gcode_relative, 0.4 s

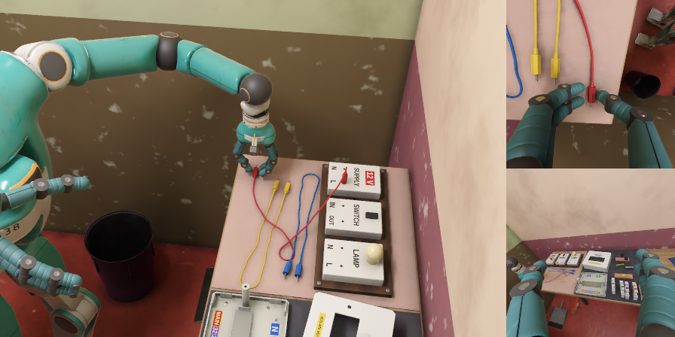R 500 -187 451, 78 53 -35, 50 -85 -18, 126, tips 0 -75 146, 12 74 147, -12 74 147. L 468 430 30, 0 0 -100, -95 -30 0, 18, tips 0 18 146, 12 -17 147, -12 -17 147. Base. Camera 905 -522 998, -31 66 -68, 91 42 0

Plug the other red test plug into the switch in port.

T2 G91 G1 X0.3 Y-0.4 Z-13.7 A0.0 B0.0 C0.0 S18.0
